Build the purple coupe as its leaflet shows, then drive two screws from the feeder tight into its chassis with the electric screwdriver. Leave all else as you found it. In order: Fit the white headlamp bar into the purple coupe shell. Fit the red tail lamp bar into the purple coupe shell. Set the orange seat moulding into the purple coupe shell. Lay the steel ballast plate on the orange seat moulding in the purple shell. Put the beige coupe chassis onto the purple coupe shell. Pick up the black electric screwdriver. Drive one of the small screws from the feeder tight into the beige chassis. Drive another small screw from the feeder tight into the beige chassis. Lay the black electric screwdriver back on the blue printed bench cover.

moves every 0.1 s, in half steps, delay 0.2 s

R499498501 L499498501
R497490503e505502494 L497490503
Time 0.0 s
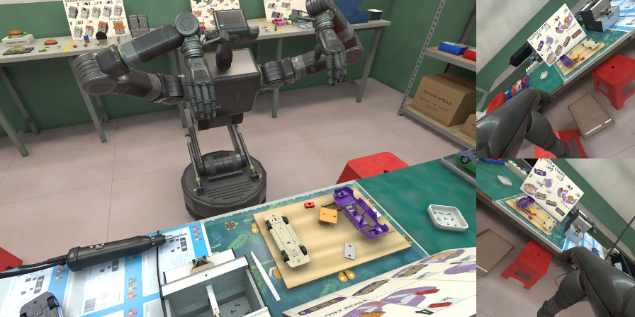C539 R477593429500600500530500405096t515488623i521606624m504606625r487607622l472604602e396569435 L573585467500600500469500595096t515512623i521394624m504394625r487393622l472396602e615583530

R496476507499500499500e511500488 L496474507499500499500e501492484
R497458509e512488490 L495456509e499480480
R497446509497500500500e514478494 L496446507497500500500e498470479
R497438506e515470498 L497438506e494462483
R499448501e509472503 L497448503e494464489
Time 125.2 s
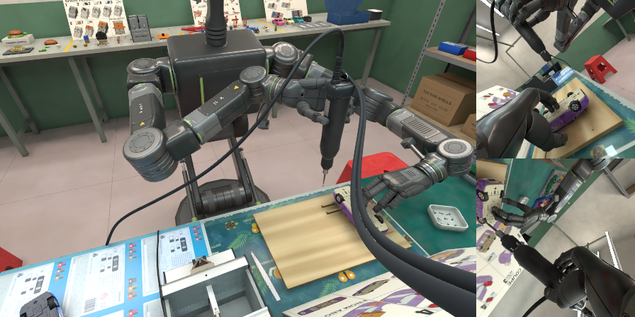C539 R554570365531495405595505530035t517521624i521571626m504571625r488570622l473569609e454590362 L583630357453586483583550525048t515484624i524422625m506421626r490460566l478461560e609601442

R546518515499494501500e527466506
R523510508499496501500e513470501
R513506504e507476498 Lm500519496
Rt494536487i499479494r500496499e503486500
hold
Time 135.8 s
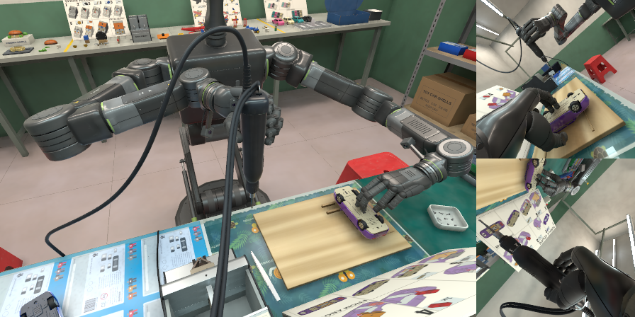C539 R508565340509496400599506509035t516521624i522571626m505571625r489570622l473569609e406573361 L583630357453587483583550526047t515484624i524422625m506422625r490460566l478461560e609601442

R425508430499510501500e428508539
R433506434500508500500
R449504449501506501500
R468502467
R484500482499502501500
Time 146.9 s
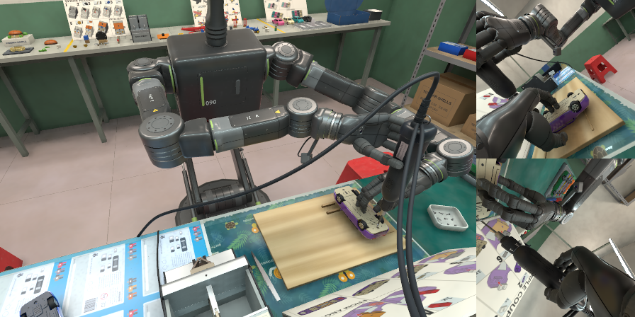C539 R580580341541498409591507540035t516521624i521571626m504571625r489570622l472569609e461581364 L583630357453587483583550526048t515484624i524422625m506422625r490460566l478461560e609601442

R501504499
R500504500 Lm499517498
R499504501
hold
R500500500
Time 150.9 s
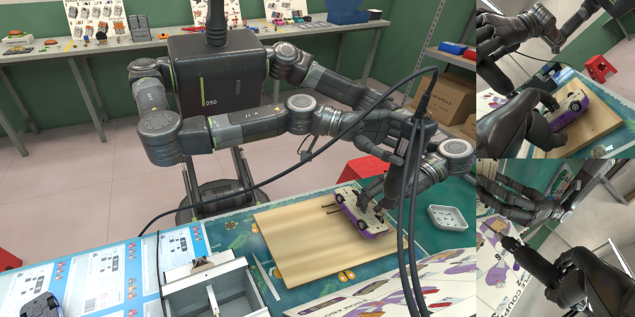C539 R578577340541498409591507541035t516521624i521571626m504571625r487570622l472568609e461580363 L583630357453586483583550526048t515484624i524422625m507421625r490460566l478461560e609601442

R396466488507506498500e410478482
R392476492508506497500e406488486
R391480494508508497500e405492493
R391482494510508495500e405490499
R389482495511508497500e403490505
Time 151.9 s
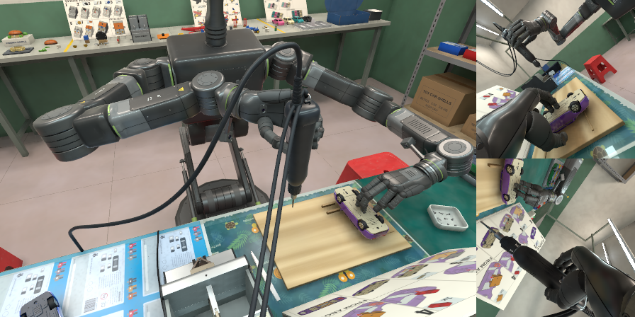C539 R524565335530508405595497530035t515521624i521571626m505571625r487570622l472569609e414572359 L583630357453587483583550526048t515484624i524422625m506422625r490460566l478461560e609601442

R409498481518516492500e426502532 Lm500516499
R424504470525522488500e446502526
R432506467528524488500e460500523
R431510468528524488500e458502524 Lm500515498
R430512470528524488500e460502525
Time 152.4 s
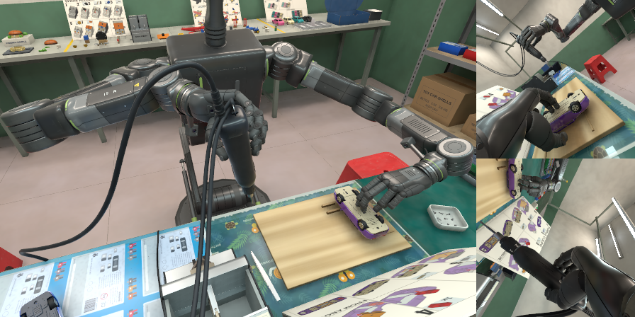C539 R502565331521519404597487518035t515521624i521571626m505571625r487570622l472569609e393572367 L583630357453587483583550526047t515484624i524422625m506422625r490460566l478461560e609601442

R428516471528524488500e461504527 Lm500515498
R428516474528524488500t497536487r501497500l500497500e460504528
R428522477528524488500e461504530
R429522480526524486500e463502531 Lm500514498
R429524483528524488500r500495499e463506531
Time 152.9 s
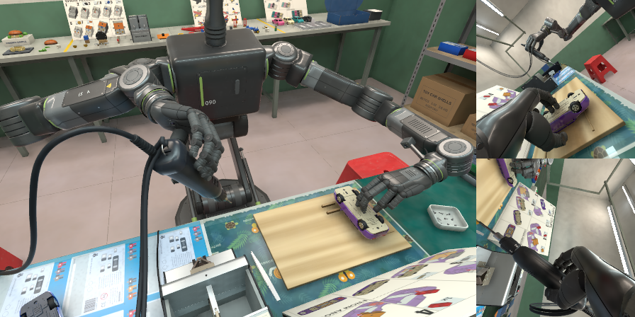C539 R481571323503544410596474490035t515521624i521571626m505571625r488570622l472569609e382573374 L583630357453587483583550526047t515484624i524422625m506422625r490460566l478461560e609601442

R429526485528524488500e464504532 Lm500513499
R429528488528524488500e464500535
R430530493528524488500
R433532495528524488500
R438536496526524486500 Lm499513499
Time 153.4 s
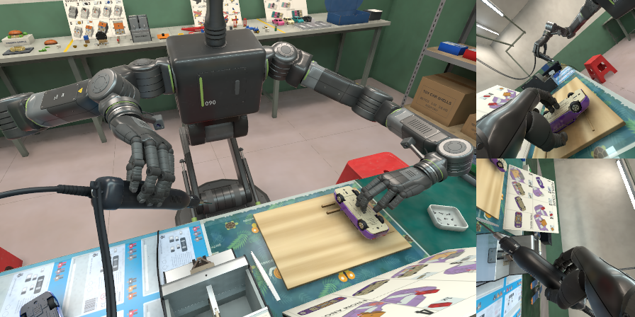C539 R461580318491566425587469462035t515521624i521571626m505571625r488570622l472569609e372574382 L583630357453587483583550526047t515484624i524422625m507422625r490460566l478461560e609601442

R438538499528524488500
R442540503528524488500
R445544506528524488500
R448550509528524488500 Lm500512499
R448554509528524488500
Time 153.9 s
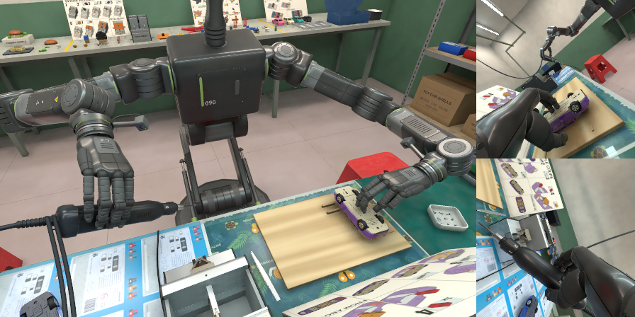C539 R444592319486584447573472437035t515521624i521571625m505571625r488570622l472569609e365575391 L583630357453587483583550526047t515484624i524422625m506422625r490460566l478461560e609601442

R452558513528524488500
R458560516528522488500
R465562520526522486500
R470564521526524486500 Lm500511500
R473566526529524486500t499536487
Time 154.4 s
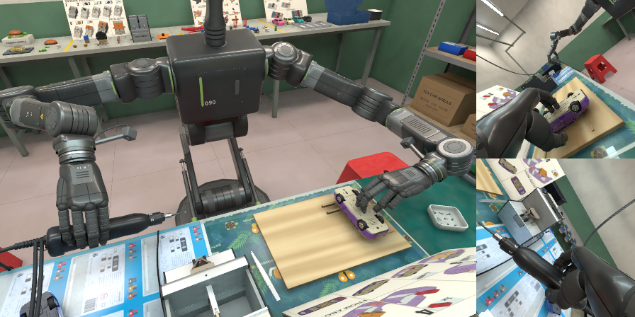C539 R431608322488595473555483418035t514521624i521571625m505571625r488570622l472569609e360576399 L583630357453587483583550526047t515484624i524422625m506422625r490460566l478461560e609601442

R477560525528522488500
R481546520519518491500
R489530515514512494500
R496514510508508497500
R500504506504504498500 Lm500511500
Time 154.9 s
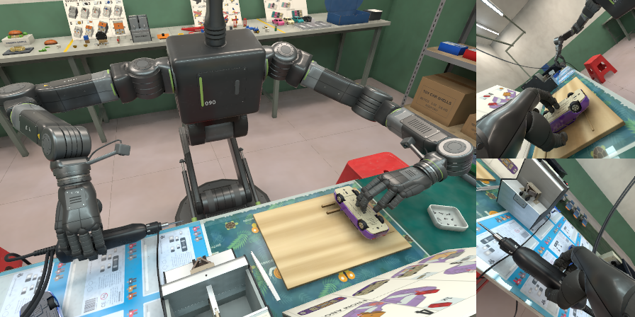C539 R425623328495600495538497408035t514521624i521571625m505571625r488570622l472569609e357577404 L583630357453587483583550526047t515484624i524422625m506422625r490460566l478461560e609601442

R500500503503502500500
hold
Lm500510500
Rt500536487l501496499
hold
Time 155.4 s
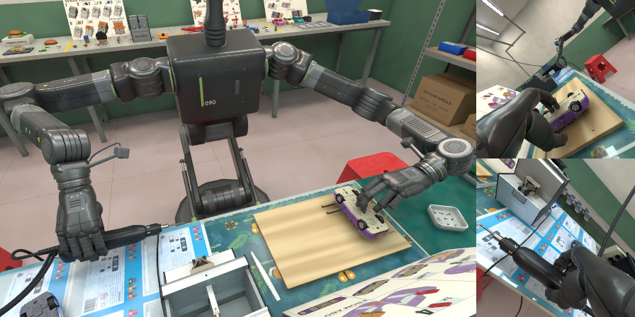C539 R424626330497600499534501406035t514521624i521571625m505571625r488570622l472569609e357577404 L583630357453587483583550526048t515484624i524422625m506422625r490460566l478461560e609601442

hold
R504494501
hold
R504494501
hold
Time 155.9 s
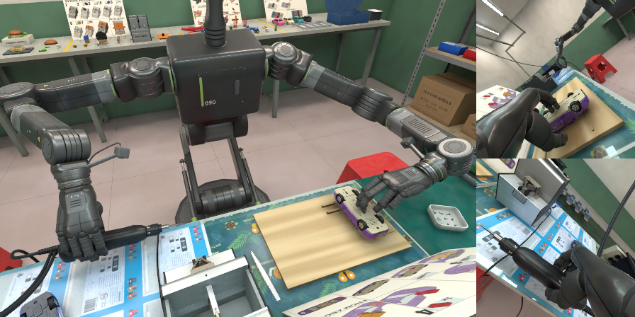C539 R424626330497600499534501406035t515521624i521571626m505571625r488570622l472569609e357577404 L583630357453587483583550526048t515484624i524422625m506422625r490460566l478461560e609601442

hold
Lm499510500
Rt501536487l500497500
hold
R503496500501500499500
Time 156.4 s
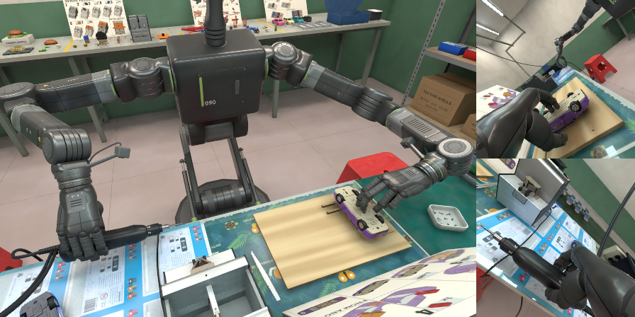C539 R424626330497600499534501406035t515521624i521571626m505571625r488570622l472569609e357577404 L583630357453587483583550526048t515484624i524422625m506422625r490460566l478461560e609601442

R503500500501500496500 L500520503
R500508500501502496500 L500508503
R497514500501502496500 L500490503m500509500
R497518500501502493500 L502470504
R499520501 L514448508504496493500m501506499
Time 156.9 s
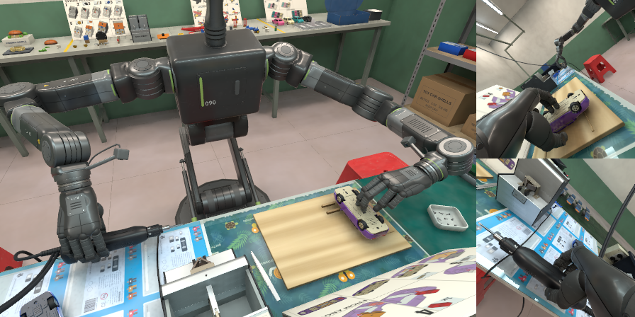C539 R424628330499600500534501406035t515521624i521571626m505571625r488570622l472569609e357577405 L583629357454587484583549526047t515484624i524422625m506423626r490460566l478461560e609601442

R499520504501500496500 L529432513504494490500m501496500
R499516504 L546434518508488486500m500492500
R500512503 L556444519511484483500e518454519
R501508501 L562448522511482480500m500496500
R501504501t502537487m499491498 L563452520511482480500
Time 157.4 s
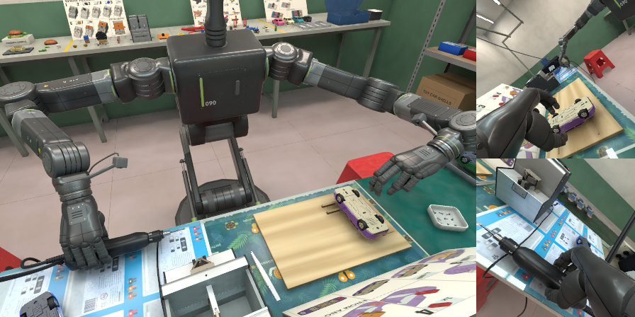C539 R424634330502600501534500406035t515521624i521571626m505571625r488570622l472569609e356578406 L590616360463592486585539534046t515484624i524422625m506424625r490460566l478461560e612594444

L552460518509486481500
L539470514507488487500
L522484509504494493500
L507494504
hold
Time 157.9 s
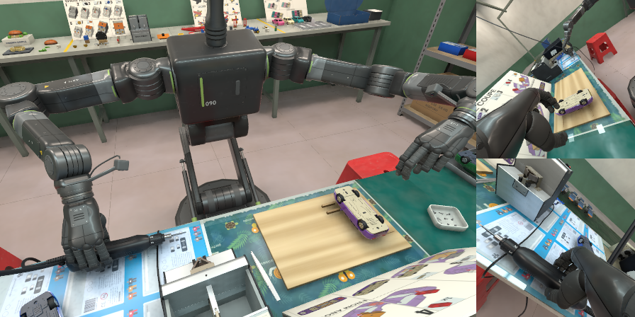C539 R424635330502600501534500406035t515521624i521571626m503571625r488570622l472569609e357578405 L604606364479597490585524548047t515484624i524422625m506422625r490460566l478461560e616585448

hold
hold
hold
L500500503
L500502503
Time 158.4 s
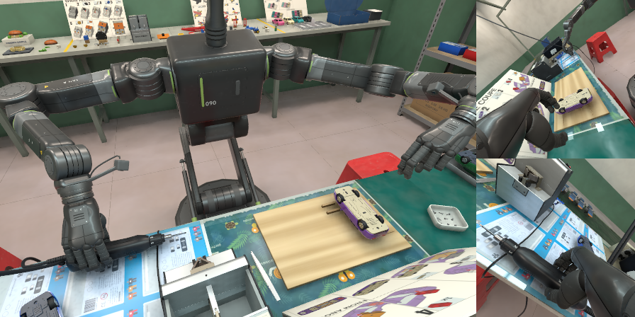C539 R424635330502600501534500406035t515521624i521571626m503571625r488570622l472569609e357578405 L605606364479597491585523548047t515484624i524422625m506422625r490460566l478461560e616584448

hold
hold
hold
R499500501t500521495i500489498m501495499r500497499l500498500
Rt500502500i500499500m500499500r500499500l500499500
Rt500499500i500501500m500501500r500501500l500501500
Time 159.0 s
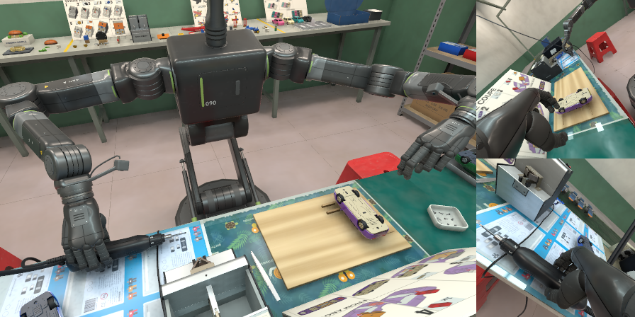C539 R424635330502600501534500406035t515521624i521571626m503571625r488570622l472569609e357578405 L605606364479597491585523548047t515484624i524422625m506422625r490460566l478461560e616584448

Rt500499500i500502500m499502500r500502500l500502500
R500498503t500499500i500502500m500502500r500503500l500503500
Rt500498500i500502500m500503500r500503500l500503500
Rt500494500i500507500m500507500r500508500l500510500
Rt500491500i500510500m500510500r500511500l500512500
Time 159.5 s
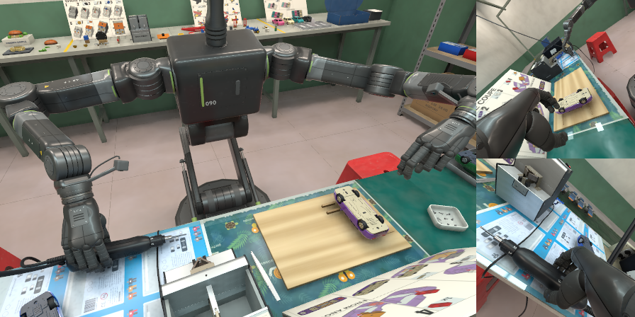C539 R424635330502600501534500406041t516518625i521574626m503573626r488573622l472571609e357578406 L605606364479597491585523548047t515484624i524422625m506422625r490460566l478461560e616584448

Rt499494500l501509500
Ri500503499l500505500
Rl500503500
Rm501500500
R499486501
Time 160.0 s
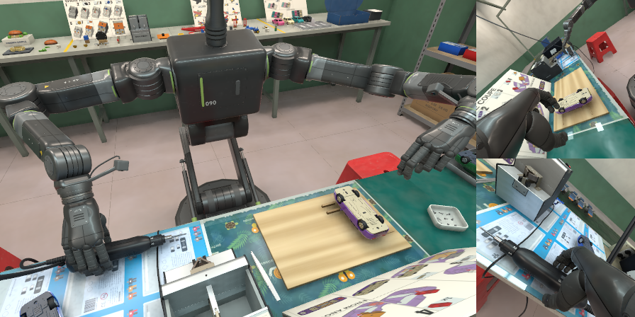C539 R424635330503600501534500406058t515510625i521583625m503583626r488584622l473585609e357578405 L605607364479597491585523548047t515484624i524422625m506422625r490460566l478461560e616584448

R499462501t500501500
R499432504
R499408507
R496396516
R492394529
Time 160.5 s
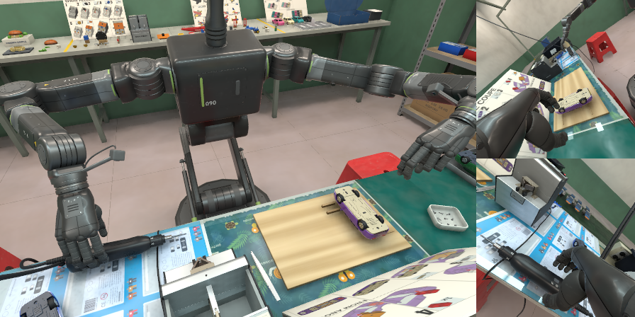C539 R424626330503600501534500406058t515510625i521583625m504583626r488584622l473586609e356577406 L605607364479597491585523548047t515484624i524422625m506422625r490460566l478461560e616584448

R488406533
R490428529
R494452521
R498476511
hold
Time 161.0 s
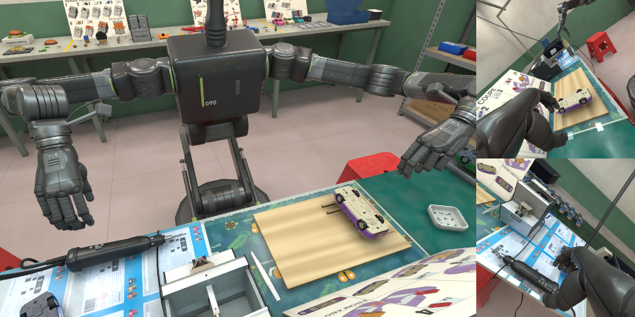C539 R422603336503600501534500406058t515510625i521583625m504583626r488584622l473586609e355574409 L605606364479597491585523548047t515484624i524422625m506422625r490460566l478461560e616584448

hold
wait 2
R499498501
R496498502
hold
hold
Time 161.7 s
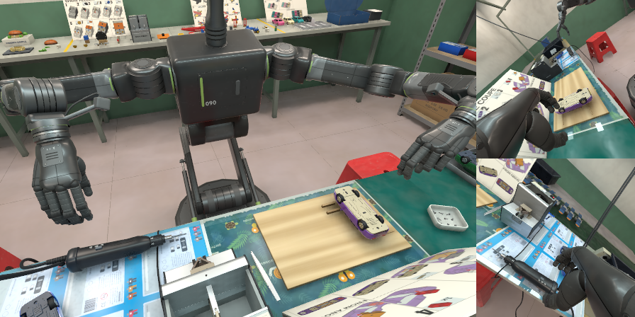C539 R422602337503600501534500406058t515510625i521583625m504583626r488584622l473586609e355574410 L605607364479597491585523548047t515484624i524422625m506422625r490460566l478461560e616584448

hold
hold
hold
hold
hold
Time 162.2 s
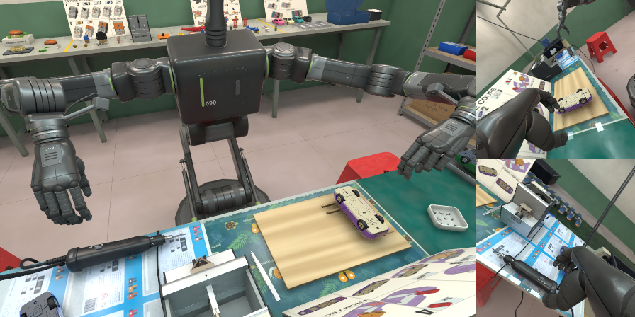C539 R421602337503600501534500406058t515510625i521583625m504583626r488584622l473586609e355574410 L605607364479597491585523548047t515484624i524422625m506422625r490460566l478461560e616584448

hold
hold
hold
hold
hold
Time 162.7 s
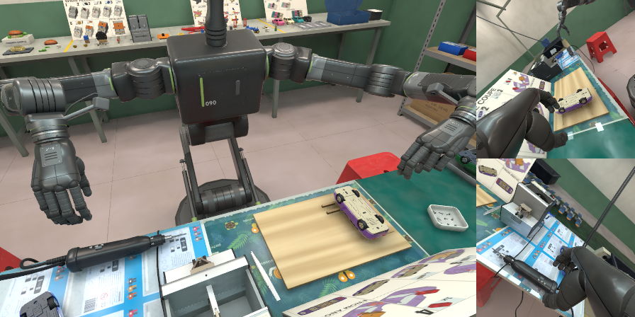C539 R421602337503600501534500406058t515510625i521583625m504583626r488584622l473586609e355574410 L605607364479597491585523548047t515484624i524422625m506422625r490460566l478461560e616584448

done
